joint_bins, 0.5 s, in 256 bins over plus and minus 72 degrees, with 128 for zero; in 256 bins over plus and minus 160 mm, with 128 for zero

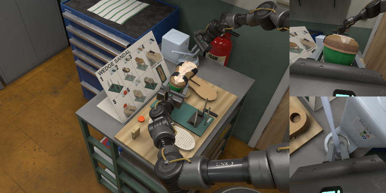R joints 73 40 -122 38 -16 34 -122, 682 -486 72, 42 33 -85, 82 -55 19, 17. L joints 56 21 -87 75 2 30 -130, 580 -74 241, 13 -99 1, -98 -13 -14, 74. Torso joints 876. Base. Camera 251 726 1096, 36 -56 -74, -85 -53 0

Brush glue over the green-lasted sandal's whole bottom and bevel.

147 140 126 156 117 117 128 0 128 128 128 128 128 128 128 151 128 128 128 128
